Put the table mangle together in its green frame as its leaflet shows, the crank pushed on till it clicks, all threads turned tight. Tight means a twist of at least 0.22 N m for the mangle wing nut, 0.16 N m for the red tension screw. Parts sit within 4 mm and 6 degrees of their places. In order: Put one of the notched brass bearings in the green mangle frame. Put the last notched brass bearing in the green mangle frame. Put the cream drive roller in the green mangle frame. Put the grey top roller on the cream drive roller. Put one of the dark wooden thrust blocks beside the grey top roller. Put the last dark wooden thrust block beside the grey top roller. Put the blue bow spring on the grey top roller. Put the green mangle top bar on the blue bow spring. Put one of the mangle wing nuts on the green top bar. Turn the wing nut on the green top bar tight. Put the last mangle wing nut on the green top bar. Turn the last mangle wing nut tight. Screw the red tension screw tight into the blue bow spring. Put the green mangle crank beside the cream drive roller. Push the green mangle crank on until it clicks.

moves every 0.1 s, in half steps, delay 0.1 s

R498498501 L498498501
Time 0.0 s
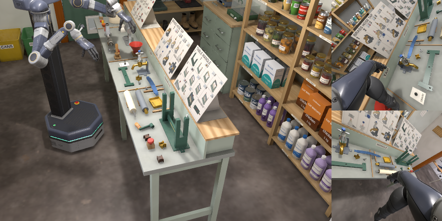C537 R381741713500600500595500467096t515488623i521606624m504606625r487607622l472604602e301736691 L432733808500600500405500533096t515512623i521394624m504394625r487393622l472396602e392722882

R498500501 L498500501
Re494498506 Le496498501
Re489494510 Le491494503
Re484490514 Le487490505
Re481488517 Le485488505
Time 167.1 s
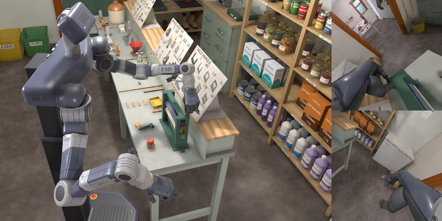C537 R506726418501600500598499521040t515520624i523574625m506575625r490540566l479539559e423724421 L539746569500600500485500599000t519464624i516442625m507456563r490459557l479460552e472718630

L494500500500552500500
L494500500500550500500t497465481r500498499l500499499
L494500502500550500500
L497500503502550499500
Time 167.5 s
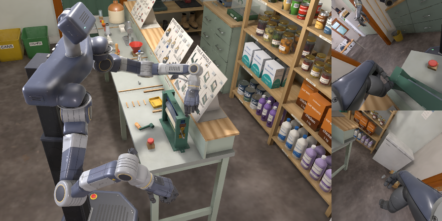C537 R506726418501600500598499521040t515520624i523574625m506575625r490540566l479539559e423724421 L538746569500600499523501597000t523462623i516443625m507455562r490457556l478459551e479712626

L497500503503552501500t494467482
L497500503501552502500
L495500504500550500500t491468482i508537477e535466467
L494500506502550499500
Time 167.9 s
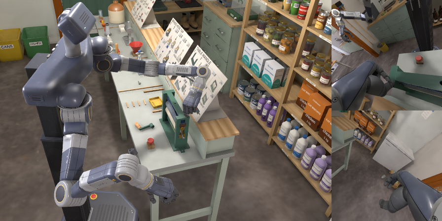C537 R506726418500600500598499521040t515520624i523574625m506575625r490540566l479539559e423724421 L539746569500600499558501582000t526462623i516443625m507455562r490457556l478459551e487706619

L494500506502552499500t488468482
L496500506502552499500
L496500506502552499500e525468457
L494500508502552499500t486468483i508538477e524454466
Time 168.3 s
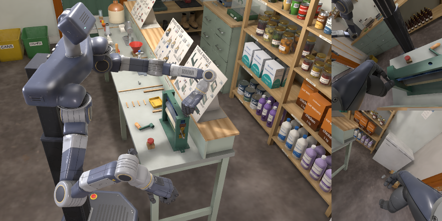C537 R506726418501600500598499521040t515520624i523574625m506575625r490540566l479539559e423724421 L538746568500600499584500554000t527461622i516443625m507455562r490457556l478459551e493700611

L494500508502552499500e522442471
L497500510500544500500t483468482i507538476e519450470
L498500505500490500500e496512499
hold
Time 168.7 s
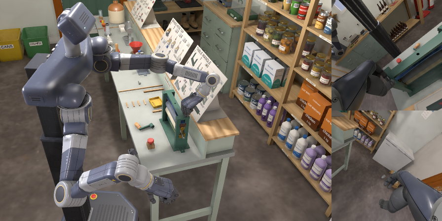C537 R506726418501600500598499521040t515520624i523574625m506575625r490540566l479539559e423724421 L538746568499600500596501528000t528460622i516443625m507455562r490457556l478459551e498690605

hold
hold
Li507539475
L497500503499506498500
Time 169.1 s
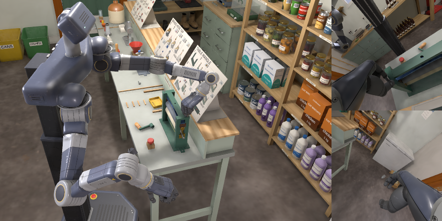C537 R506726418501600500598499521040t515520624i523574625m506575625r490540566l479539559e423724421 L538746568499600499592501538000t527461623i516443625m507455562r490457556l478459551e497694606

L497500503499526498500e511472483
L497500503500544500500e515448469
L497500503500550500500e515446463
L498500505499550498500t493467482i508537478e515456463
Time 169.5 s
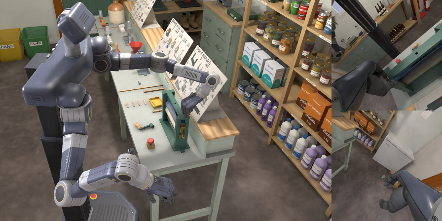C537 R506726418501600500598499521040t515520624i523574625m506575625r490540566l479539559e423724421 L538746568499600499598501519000t529460622i516443625m507455562r490457556l478459551e498688604

L498500507499540498500
L498500505500500500500
hold
hold
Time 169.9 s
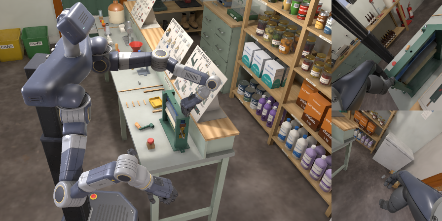C537 R506726418501600500598499521040t515520624i523574625m506575625r490540566l479539559e423724421 L538746567499600500600501506000t533454620i516446624m507455562r490457556l478459551e500683600

hold
hold
L499500503500500500500
hold
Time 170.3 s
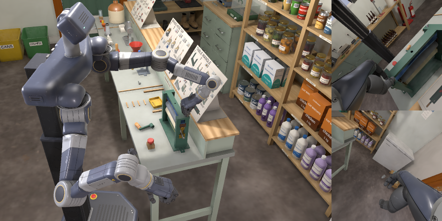C537 R506726418501600500598499521040t515520624i523574625m506575625r490540566l479539559e423724421 L538746567499600500600501506000t533454620i516446624m507455562r490457556l478459551e500683600

hold
hold
Lt490488494i507532480
Lt491497500
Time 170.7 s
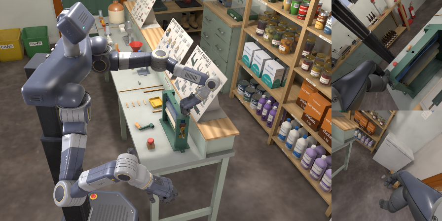C537 R505726418501600500598499521040t515520624i523574625m506575625r490540566l479539559e423724421 L536746566498600500600502505000t528434609i518453622m507455562r490457556l478459551e500683600

L507500513i505524484
Lt492498500i504523483
Lt493498501
Lt492504504i502516488m499500502r500501501l500500501
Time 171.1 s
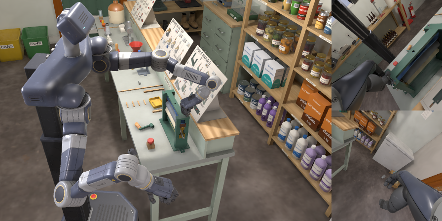C537 R506726418501600500598499521040t515520624i523574625m506575625r490540566l479539559e423724421 L537745566498600499600502505000t530434610i518456621m507455562r490457556l478459551e500683599

Lt489523512i497496498m500503504r500502504l501502503
Lt490537516i494478502m500501509r500501506l501502505
Lt491539517i493473503m500501505r500502508l501502507
Lt491543517i493474503m500500503
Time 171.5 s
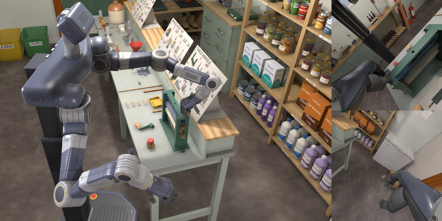C537 R506726418501600500598499521040t515520624i523574625m506575625r490540566l479539559e423724421 L537745567498600500600502505000t528436612i517445621m507457569r490459561l479461555e500683600

Lt491547514i495488500m499500502
Lt490552511i498499500r500500502l500500501
Lt488554509m500500504l500500501
Lt487555508i499503501m500500502
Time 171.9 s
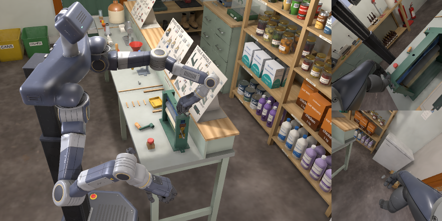C537 R505725418501600500598499521040t515520624i523574625m506575625r490540566l479539559e424724421 L535744568498600500600502506000t524443616i514427623m506457571r490460566l479461559e500683600

Lt486554508m500500502
Lt485553508
Lt485553508
Lt484555508
Lt484557507
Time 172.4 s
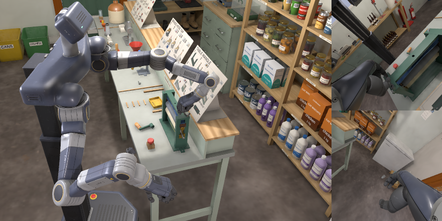C537 R505725418501600500598499521040t515520624i523574625m506575625r490540566l479539559e423724421 L535743569497600501600503505000t521449615i514428624m506457573r490460566l479461560e500683600

Lt484559507
L521500495496500495500t484559506e502484495
L524476496496498495500e502458499
L512470515499484498500t498519500e496458518
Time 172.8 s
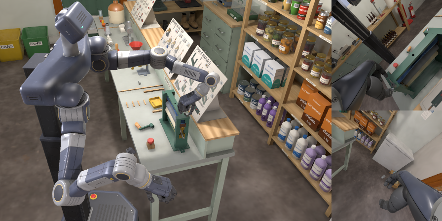C537 R505725418501600500598499521040t515520624i523574625m506575625r490540566l479539559e423724421 L537742568499600499600501505035t507492625i514428624m506457573r490460566l479461560e500681600

L494466532499468498500t508481501e486472551
L482474551500454500500t510473502e478486569
L482482564500444500500t507480500
L488492568500442500500t503490499
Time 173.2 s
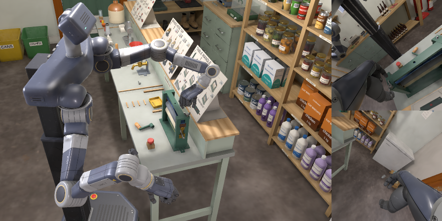C537 R506726418501600500598499521040t515520624i523574625m506575625r490540566l479539559e423724421 L537736576500600500595500532025t513482625i514428624m506457573r490460566l479461560e497674610

L491498567500442500500
L491502567498442501500e449502579
L488500568500442500500e445494574
L485502567500442500500e443498569
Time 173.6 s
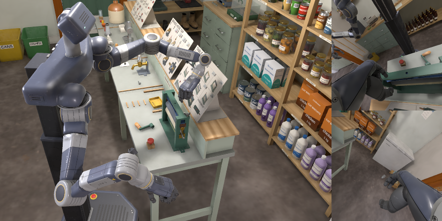C537 R506726418500600500598500521040t515520624i523574625m506575625r490540566l479539559e423724421 L535736590500600500571500570018t515476624i514428624m506457573r490460566l479461560e488674628

L486502564500444500500e443502560
L489504555499450498500e449504549
L492506543500458500500e456502537
L495504529500468500500
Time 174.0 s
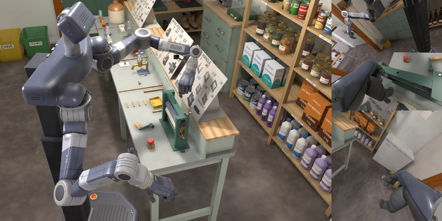C537 R506725418501600500598499521040t515520624i523574625m506575625r490540566l479539559e423724421 L533736603500600500537500593018t515476624i514428624m506457573r490460566l479461560e475674642

L496502518500478500500
L497500510500488500500
hold
L498500501
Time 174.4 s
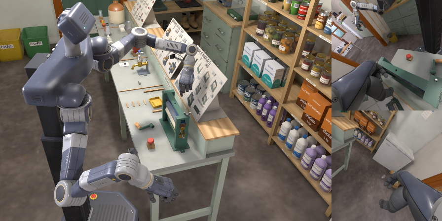C537 R506726418501600500598499521040t515520624i523574625m506575625r490540566l479539559e423724421 L533737607500600500524500597018t515476624i514428624m506457573r490460566l479461560e469674647

L498500501
hold
hold
hold
L497500499
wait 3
B499505507
B497515521
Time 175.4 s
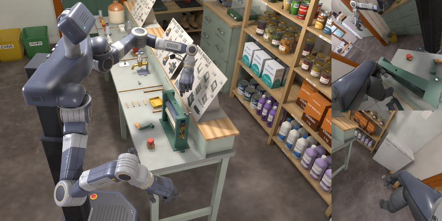C537 R506726418501600500598499521040t515520624i523574625m506575625r490540566l479539559e423724421 L533737607500600500524500597018t515476624i514428624m506457573r490460566l479461560e470674647

B494527538
B491537552
B490543561
B489546565
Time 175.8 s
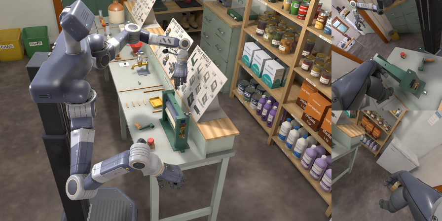C537 R516726439501600501595499531040t515520624i523574625m506575625r490540566l479539559e433724435 L523737630500600501514499599018t515476624i514428624m506457573r490460566l479461560e455674664

B489545563
B490540556
B493531545
L500496489502500499500 B495520531
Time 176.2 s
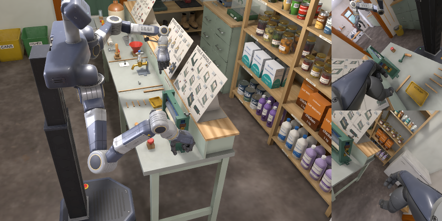C537 R526725484501600500587500549040t515520624i523574625m506575625r490540566l479539559e447724461 L497738672500600499494501600018t515476624i514428624m506457573r490460566l479461560e425674691

B498509514
hold
hold
hold
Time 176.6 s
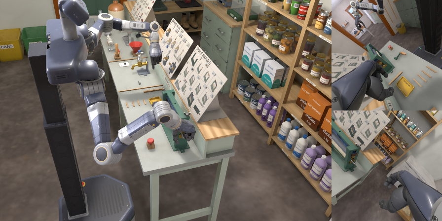C537 R528725496501600500584500554040t515520624i523574625m506575625r490540566l479539559e450724469 L488737682500600500489500599018t515476624i514428624m506457573r490460566l479461560e415674697

L493500505
hold
hold
hold
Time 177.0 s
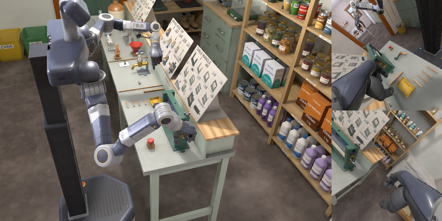C537 R528726495501600500584499554040t515520624i523574625m506575625r490540566l479539559e450724469 L489737681500600500489500599018t515476624i514428624m506457573r490460566l479461560e415674697

hold
hold
hold
Le498520501
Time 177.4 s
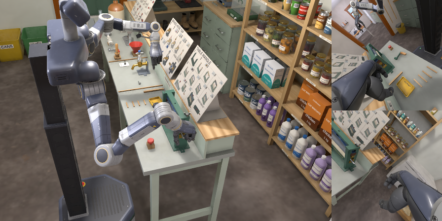C537 R529726495500600500584499554040t515520624i523574625m506575625r490540566l479539559e450724469 L489737681500600500489500599018t515476624i514428624m506457573r490460566l479461560e415674697

Re502498499 Le498540501
Le502550499
Le501546497
Le502548495
